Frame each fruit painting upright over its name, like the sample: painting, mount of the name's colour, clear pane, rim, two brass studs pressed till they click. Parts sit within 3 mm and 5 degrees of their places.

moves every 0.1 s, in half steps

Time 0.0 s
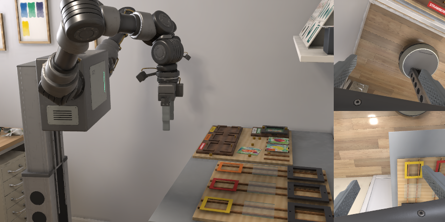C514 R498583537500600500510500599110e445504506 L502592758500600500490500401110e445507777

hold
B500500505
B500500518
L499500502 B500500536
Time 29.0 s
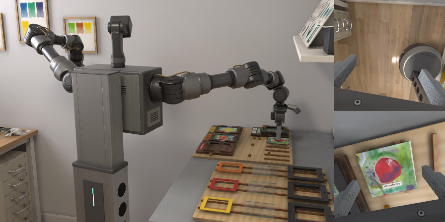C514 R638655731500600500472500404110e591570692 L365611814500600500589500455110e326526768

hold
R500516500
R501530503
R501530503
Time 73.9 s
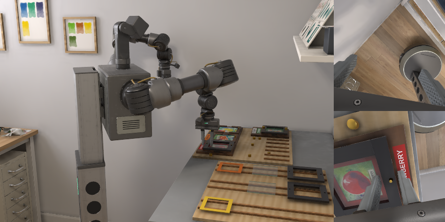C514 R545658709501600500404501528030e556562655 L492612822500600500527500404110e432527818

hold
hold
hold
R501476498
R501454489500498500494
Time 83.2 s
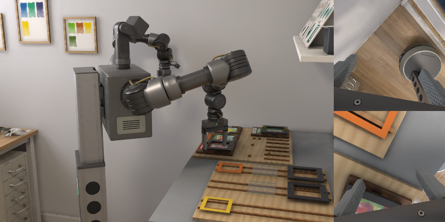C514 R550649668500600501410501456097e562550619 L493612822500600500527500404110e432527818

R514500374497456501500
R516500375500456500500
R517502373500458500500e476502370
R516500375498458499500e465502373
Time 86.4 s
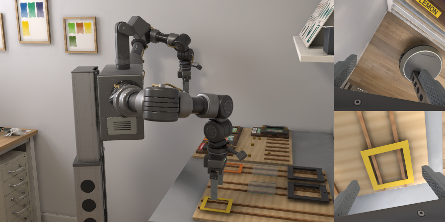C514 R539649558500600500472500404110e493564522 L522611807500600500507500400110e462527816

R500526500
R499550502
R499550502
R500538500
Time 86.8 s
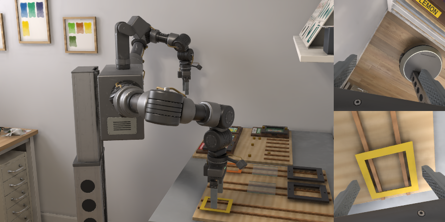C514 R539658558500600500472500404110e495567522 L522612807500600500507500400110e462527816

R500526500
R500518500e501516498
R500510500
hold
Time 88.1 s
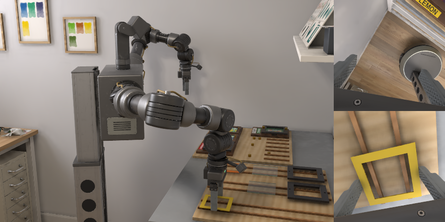C514 R539658559500600500470500405099e496569522 L522611807500600500507500400110e462527816

R530442529500514500500
R552446552500520500500
R570466569500524500500
R580490576500526500500
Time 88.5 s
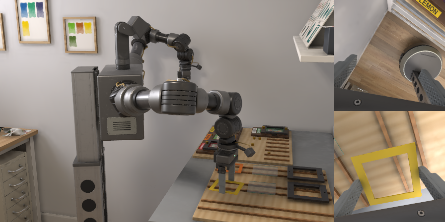C514 R551649570500600500456500410099e506562529 L522611807500600500507500400110e462527816

R581500579500528500500e591470571
R579500578500528500500
R579498578501528498500
R581500579501526498500
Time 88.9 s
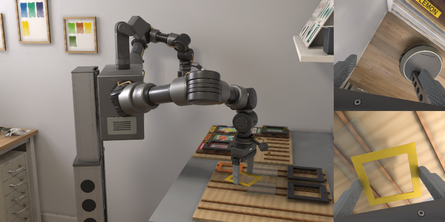C514 R568649587500600500438500421099e526557545 L522611807500600500507500400110e462527816

R581500577501526498500
R579500578500528500500
R579498578500528500500
R579498578501528498500
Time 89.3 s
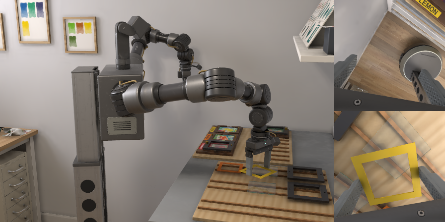C514 R585649604499600500423500436099e540558564 L522611807500600500507500400110e462527816

R581500579501526498500
R580500576500526500500
R578500575498528499500
R576500574499526497500
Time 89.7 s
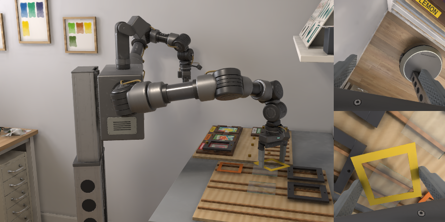C514 R600649618499600500413499450099e550562588 L522611807500600500507500400110e462527816

R565500561499522497500
R547498543501516498500
R525498522501508498500
R509500505
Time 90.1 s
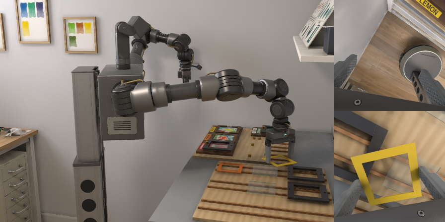C514 R610649629500600500408500461099e553567608 L522612808500600500507500400110e462527816

hold
hold
hold
hold
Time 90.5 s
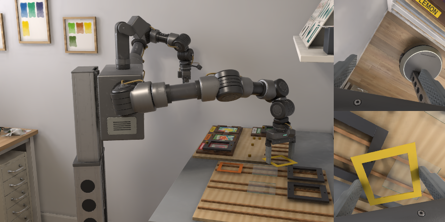C514 R610649628500600500408500461099e553567608 L522612807500600500507500400110e462527816

B500500502
B500500509
B500500520
R498498504 L497500501 B500500532
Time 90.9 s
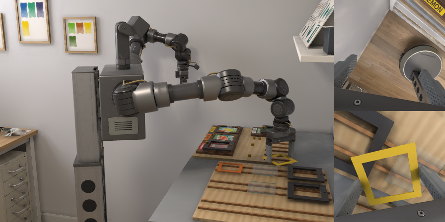C514 R612649635500600501409500458099e555567611 L517611810500600500511500401110e459527817

B500500541
B500500550
R499500502 L496500503 B500500558
B500500565
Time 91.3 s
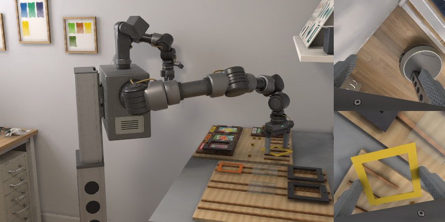C514 R616649663500600500417500444099e562567629 L494612821500600500526500403110e437527818

R499500502 B500500570
B500500575
L497500501 B500500579
B500500580
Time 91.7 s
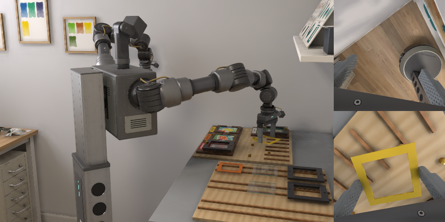C514 R614649699500600500430500429099e569567658 L464612830500600500545500410110e405527815

B500500581
R500498500 B500500579
B500500576
B500500572
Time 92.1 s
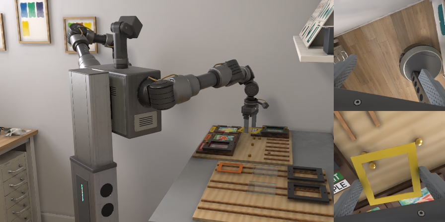C514 R601649745500600500451500413099e568567690 L421612831500600500567500425110e372527803

R501500498 B500500567
B500500560
L503498499 B500500552
R502500496 B500500543
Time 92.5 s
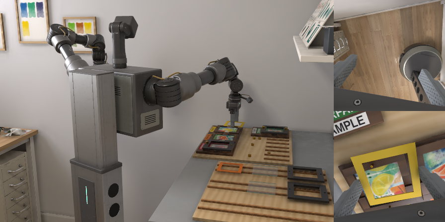C514 R586649772500600500467500406099e563567713 L394612826500600500578500438110e349527789

B500500534
B500500524
L503500499 B500500513
R504500497 L504500500
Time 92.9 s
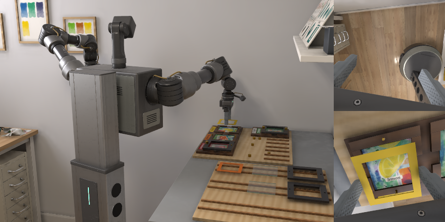C514 R579649780500600500473500404099e560567723 L385612823500600500582500443110e340527782

hold
hold
hold
hold
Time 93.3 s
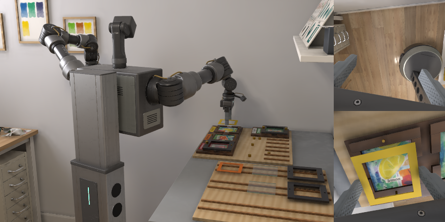C514 R580649780500600500473500404099e560567722 L385611823500600500582500443110e341527782

R498532499505500503500
R499560497509500505500
R499552497507502504500
R501522498
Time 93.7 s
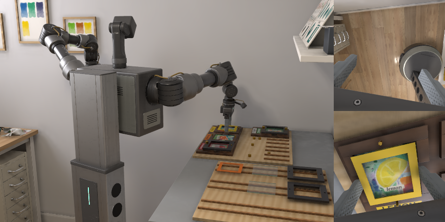C514 R580657780498600504472504404099e565572719 L385612823500600500582500443110e341527782

R503504499
R501500498
R503500499500500496500
R503502499498500495500
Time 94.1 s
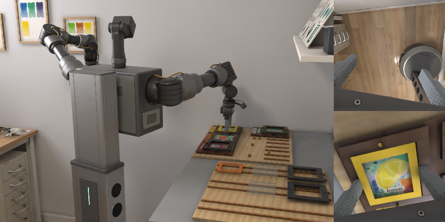C514 R580658780500600505472505404099e565572719 L385612823500600500582500443110e341527782

R501502498
R500502496499500497500
R500504496496500498500
R499506497495500502500
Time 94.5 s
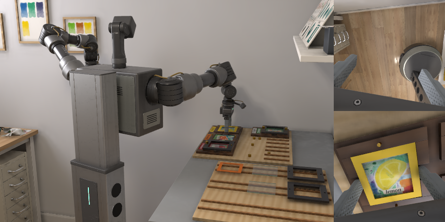C514 R580659779501600503472503404099e564572719 L385612823500600500582500443110e341527782

R500506500495500502500
R500506500
R500504500498500499500
hold
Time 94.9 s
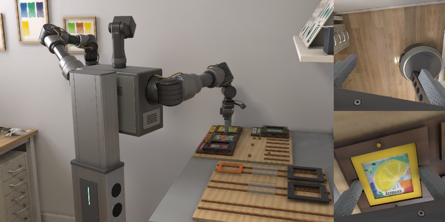C514 R580659779500600500472500404099e561573722 L385612823500600500582500443110e341527782

hold
hold
R500502500500500500510
R500502500500500500508
hold
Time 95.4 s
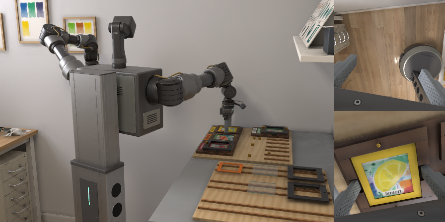C514 R580660779500600500472500404109e561574722 L385612823500600500582500443110e341527782

hold
hold
hold
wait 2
R500476500500502500500
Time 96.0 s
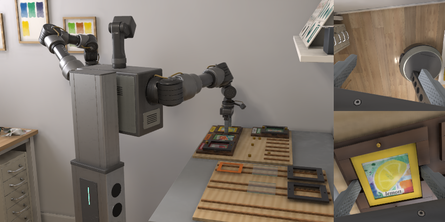C514 R580660779500600500472500404107e561574722 L385612823500600500582500443110e341527782

R502452496500510500500
R510446485502530501500e517462480
R519458469500552500460e532466465
R529476459500562500460e538470459
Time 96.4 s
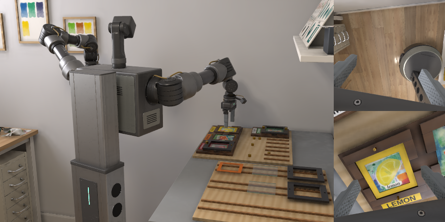C514 R582650776501600500452501412105e565567718 L385612823500600500582500443110e341527782

R531492455499566502460e539484457
R529500454499566502460e539494455
R529500454500566500460e537494456
R528498456500564500461e534496457
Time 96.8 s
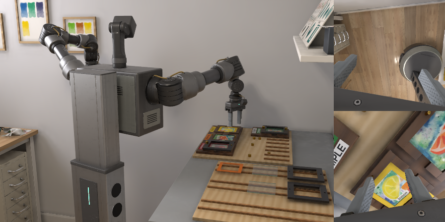C514 R587649768500600500420500440054e573564709 L385611823500600500582500443110e341527782

R528500456500562500500e529490459
R524500463499552502500
R517500473499538502500
R509500487500520500500
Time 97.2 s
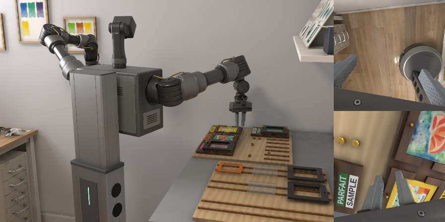C514 R593649759500600500403500477022e578563701 L385611823500600500582500443110e341527782

hold
hold
R497500501500500500500
hold
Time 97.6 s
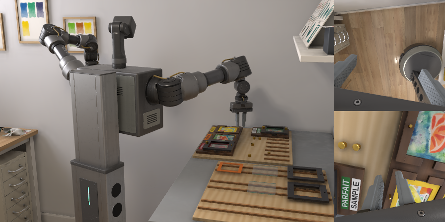C514 R594649758500600500401500483022e579563701 L385612823500600500582500443110e341527782

hold
hold
B500500492
B500500477
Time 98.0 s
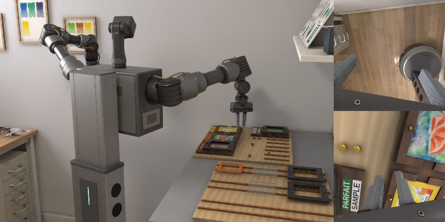C514 R594649756500600500401500485022e579563700 L387612824500600500581500442110e341527783

R504500497 L503500499 B500500459
R506502494 L507498499 B500500446
B500500437
B500500431
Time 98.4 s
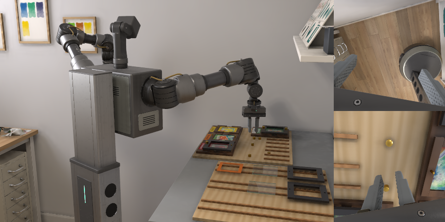C514 R607649728500600500400500501022e581563678 L414612830500600500570500429110e359527796

R501498498 B500500430
L500500500 B500500435
B500500443
R499500502 L498500499 B500500453
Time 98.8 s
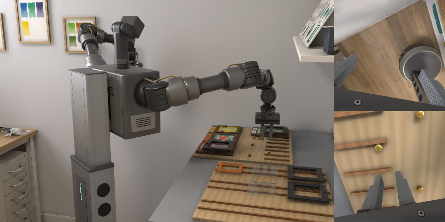C514 R614649695500600500402500520022e580563650 L444612832500600500556500417110e385527809

B500500468
R496498503 L495500502 B500500485
R497498505 L494500503
R497498505
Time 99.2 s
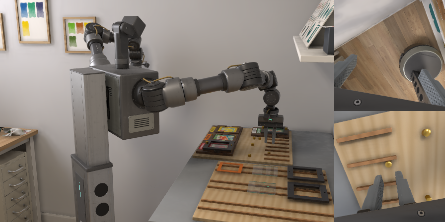C514 R615649688500600500403500524022e578563641 L450611831500600500552500415110e393527812

hold
L501500498
hold
hold
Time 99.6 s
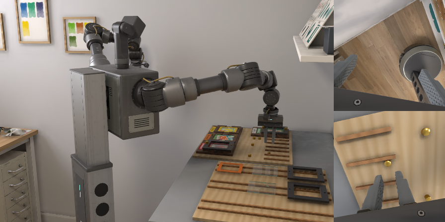C514 R615649689500600500403500524022e578564642 L450612831500600500552500415110e393527811

hold
hold
R500524496
R503546490500502500500
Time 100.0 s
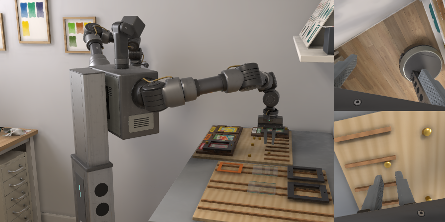C514 R615652688500600500403500524022e578565642 L449612831500600500552500415110e393527811

R500550491
R502536496
R500530500
R497530501
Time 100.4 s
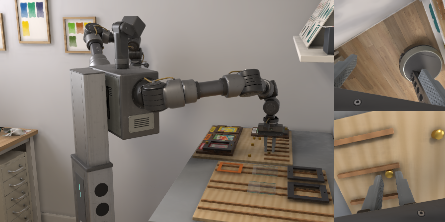C514 R615661687500600500403500525022e579570642 L450612831500600500552500415110e393527811

R498520499
R503508499
hold
hold
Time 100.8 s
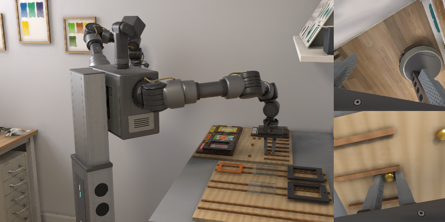C514 R615663687500600500403500525022e579572642 L450612831500600500552500415110e393527811

R497500501500500500478
hold
hold
R501500498
hold
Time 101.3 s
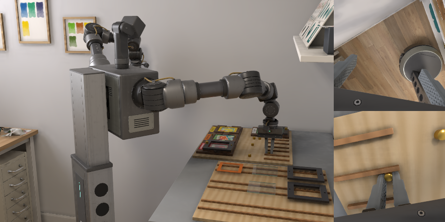C514 R615663687500600500403500525013e579572642 L450612831500600500552500415110e393527811

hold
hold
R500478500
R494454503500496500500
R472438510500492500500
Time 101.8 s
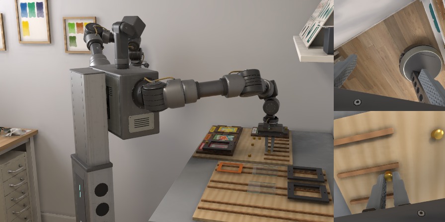C514 R615658688500600500403500524013e579569641 L450612831500600500552500415110e393527811

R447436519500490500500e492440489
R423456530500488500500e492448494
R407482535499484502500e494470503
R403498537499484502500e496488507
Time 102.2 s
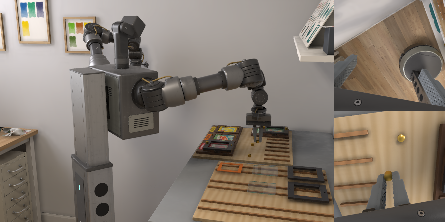C514 R599649693501600500401501514013e578560639 L449612831500600500552500415110e393527811

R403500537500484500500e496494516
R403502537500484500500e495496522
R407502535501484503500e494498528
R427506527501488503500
